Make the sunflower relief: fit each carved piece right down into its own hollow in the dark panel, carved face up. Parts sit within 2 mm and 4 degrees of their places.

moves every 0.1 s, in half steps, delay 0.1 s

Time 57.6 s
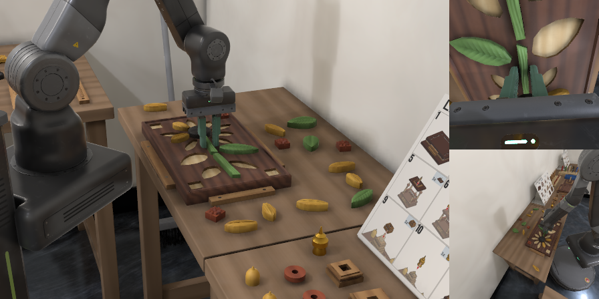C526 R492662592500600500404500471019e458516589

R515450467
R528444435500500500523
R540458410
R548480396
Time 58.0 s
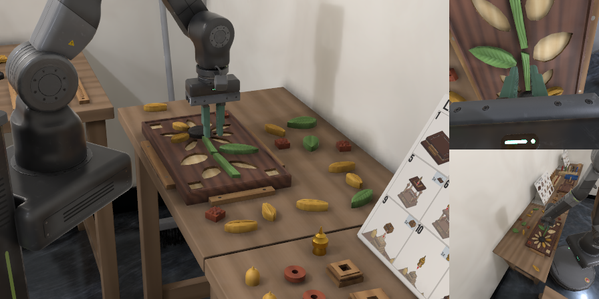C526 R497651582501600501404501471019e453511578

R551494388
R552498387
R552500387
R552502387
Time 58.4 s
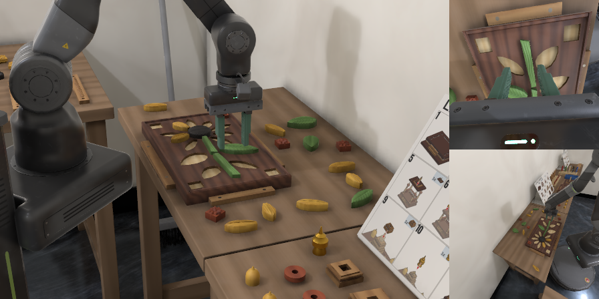C526 R508650558500600501404501471042e460513566

R552506387
R550512390
R541526408
R532538433
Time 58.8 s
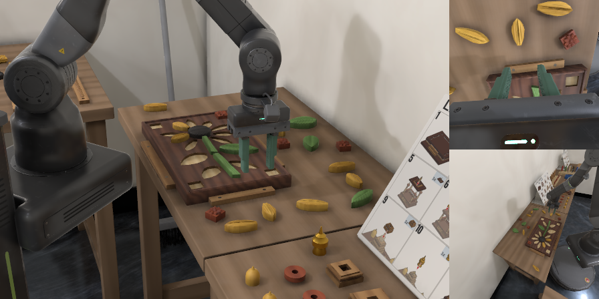C526 R519652534500600501404501471042e470519554

R517538463
R505532487
R501518498
hold
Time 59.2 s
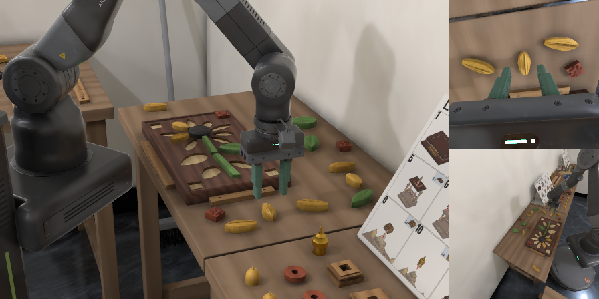C526 R523659527500600500404500471042e476524550

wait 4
R499500502
hold
hold
hold
R497512501500502500500
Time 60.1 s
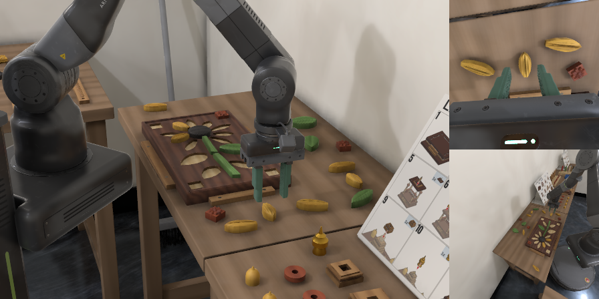C526 R523660527500600500404500471042e476524550

R496526502
R496534502500502500500
R497532501
R497522501
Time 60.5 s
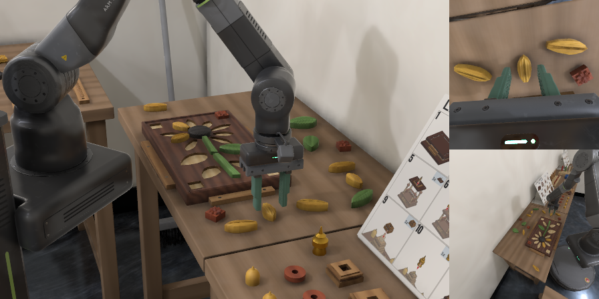C526 R523666527500600500404500472042e481528550

R500512500500500500477
hold
R497502501
R497500501
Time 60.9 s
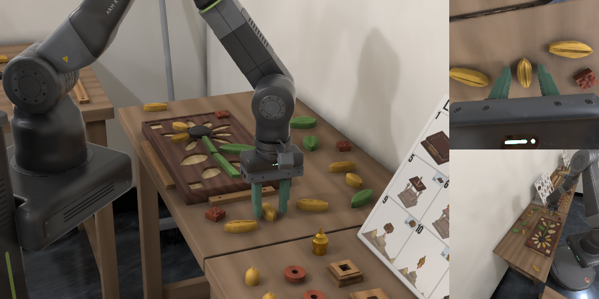C526 R523668527500600500404500472036e482529550

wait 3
R499498502500500500493
R499498502500500500504
hold
hold
R498482499
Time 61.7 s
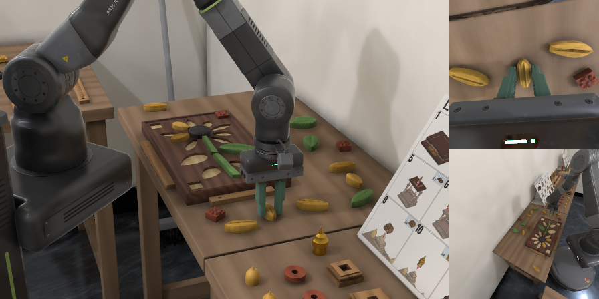C526 R523668527500600500404500472024e482529550

R497462501
R496436511498496499500
R491418527500488500500
R484424560500472500500
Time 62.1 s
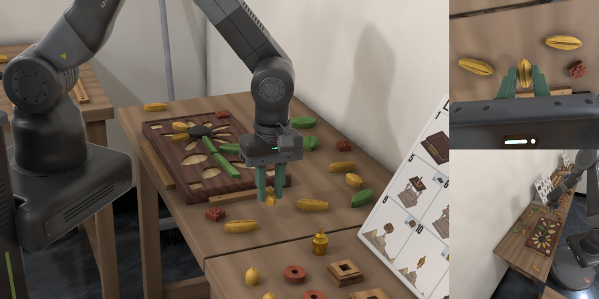C526 R522655530501600500405500468024e473521553

R476446590499456502500
R472472609499448502500
R471488615502446501500
R470498616502446501500
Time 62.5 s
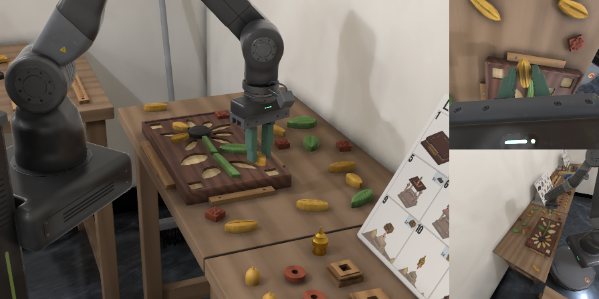C526 R516648552500600499423500436024e463515565

R470500616502446501500
R470500616502446501500
R470500616503446499500
R470500616501444498500
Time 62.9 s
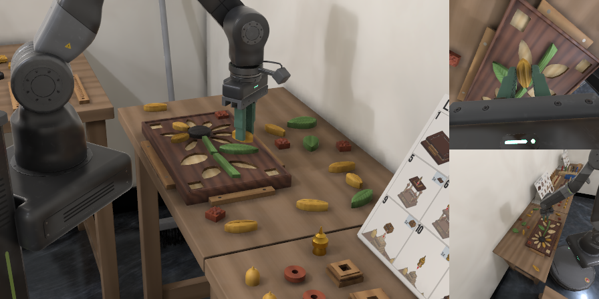C526 R511648574500600499451499413024e459513574

R470502616500446500500
R470508616502448501500
R471516610502450501500
R477530588502464501500
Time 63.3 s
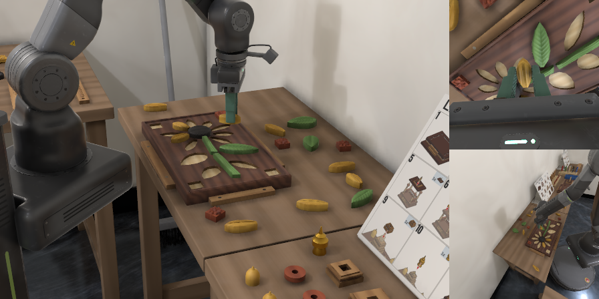C526 R504650603500600499494499400024e453514589

R483542562502480501500
R493540533
R497532510
R498518499
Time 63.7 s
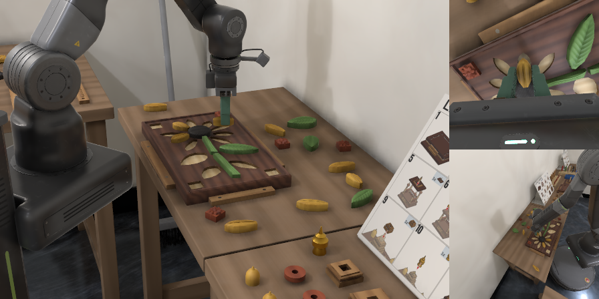C526 R501658611500600499503499400024e457519597

hold
R498500499
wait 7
R498500496
R498506496
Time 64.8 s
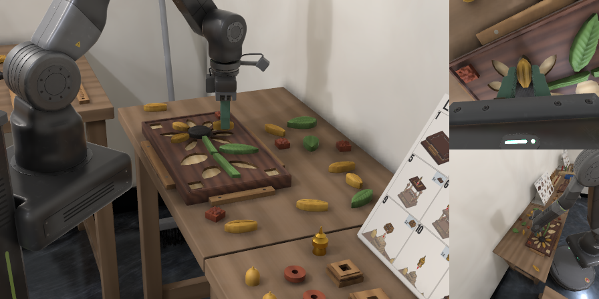C526 R502659611500600500503500400024e458520598

R498510499
R498510499
R498508499
R498508499
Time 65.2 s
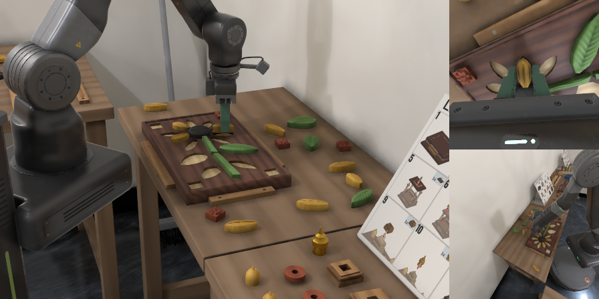C526 R501661611500600500503500400024e460521599

R498510499
R498510499
R498508499
hold
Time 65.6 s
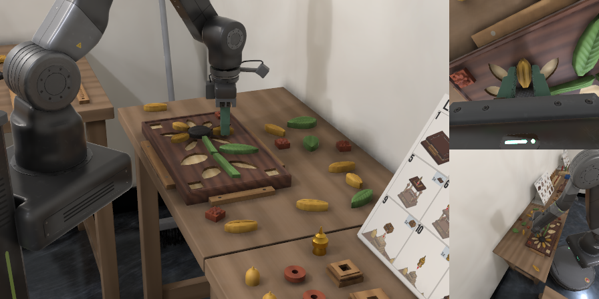C526 R501663611500600500503500400024e461522600

hold
R498498499500500500515
R498498499500500500507
hold
hold
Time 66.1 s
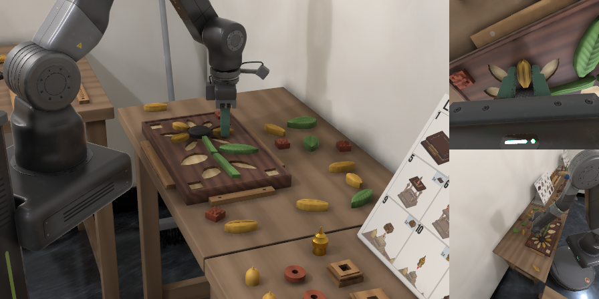C526 R501663611500600500503500400034e461522600

R498496499
hold
R498494499
R498490499
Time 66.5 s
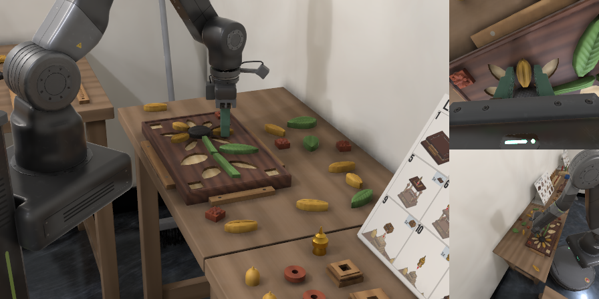C526 R501663611500600500503500400031e461522599

R498478499
R504464498
R533450496501498498500
R567446492501496498513
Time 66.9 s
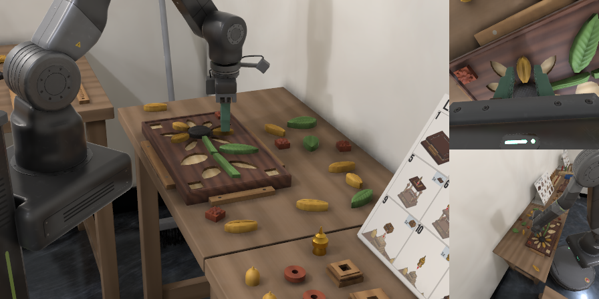C526 R503657611500600500503500400031e458518595

R595460488500494500500
R612480486500494500500
R619492486499494497500
R619498486499494497500
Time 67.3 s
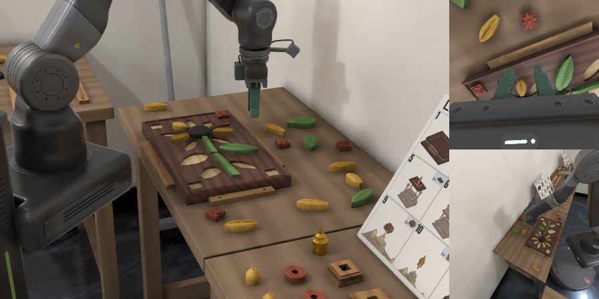C526 R525650608500600500507500400044e467523592

R619500486501494498500
R619500486501494498500
R616502486499494497500
R611510488499494497500
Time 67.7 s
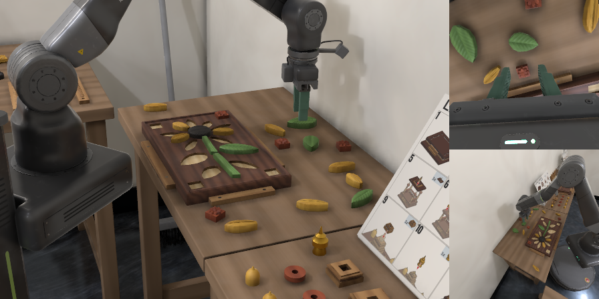C526 R552650605501600501512501401044e482534591

R592526489500494496500
R568538491
R537536496
R512528500
